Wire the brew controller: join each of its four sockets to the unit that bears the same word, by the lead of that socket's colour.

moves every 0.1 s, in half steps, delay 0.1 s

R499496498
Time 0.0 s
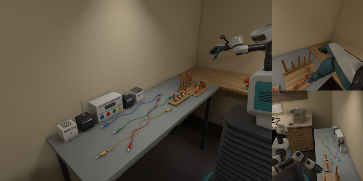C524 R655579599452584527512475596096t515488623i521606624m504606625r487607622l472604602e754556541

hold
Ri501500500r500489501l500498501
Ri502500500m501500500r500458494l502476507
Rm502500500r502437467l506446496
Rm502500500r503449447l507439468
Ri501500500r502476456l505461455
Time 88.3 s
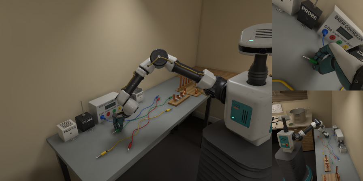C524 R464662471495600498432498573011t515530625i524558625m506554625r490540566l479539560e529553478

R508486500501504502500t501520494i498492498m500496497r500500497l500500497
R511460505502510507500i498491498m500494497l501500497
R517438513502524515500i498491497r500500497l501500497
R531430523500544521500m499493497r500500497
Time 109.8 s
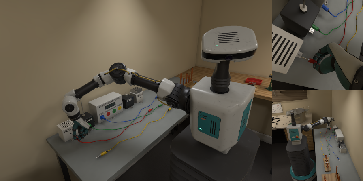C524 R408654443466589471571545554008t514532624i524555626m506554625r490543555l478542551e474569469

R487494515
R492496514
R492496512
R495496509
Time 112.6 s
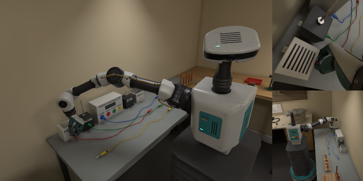C524 R399654452466589470571545554006t509534624i523555626m504555625r490543555l478542551e470573464

R513496491501500502500
R511496491
R510496493
hold
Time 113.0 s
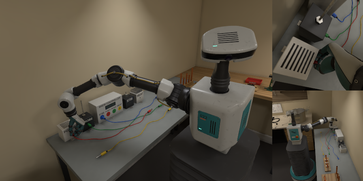C524 R400654452465589471571546554006t511533624i523555626m504554625r490543555l478542551e472571466

hold
Rt506527490i497486494
R511494497t505518494i499494497m501495496r500499502l500499501
R511492497t503499499i501509500m501510500r500498506l501498505
R514488496t503486500i501521501m501516500r500499506
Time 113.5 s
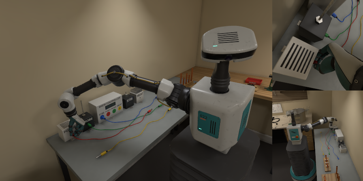C524 R400654452465589471571546554006t512533624i524555626m505554625r490543556l478542551e472571466

R525476493506496500500t501483500i500517500m501521501r500498508
R536462490513490504500i499513499l500500502
R553454474526476505500t500494500m501507500l500500502
R568458459537462509500t500499500
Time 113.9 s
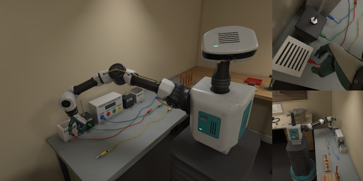C524 R404650450465590473569544558040t515518624i524574626m506574625r490540565l478540556e474569470

R577468451541454510500l500500502
R581480449539448509500
R582492453536444506500
R586500454532442503500l501499501
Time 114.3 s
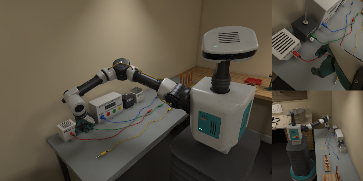C524 R418644442465593487544529585043t515517624i523576625m507576625r490540566l478540558e478564473

R588504457529442500500
R588508457527442500500
R587512459525440499500
R587514459523440498500
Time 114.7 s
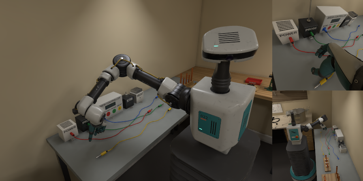C524 R435645433468594493505508600043t515517624i523576625m507576625r490540566l479539559e478557469

R586518460521440498500
R581522465520442497500
R565522475514454496500
R542516485507470496500
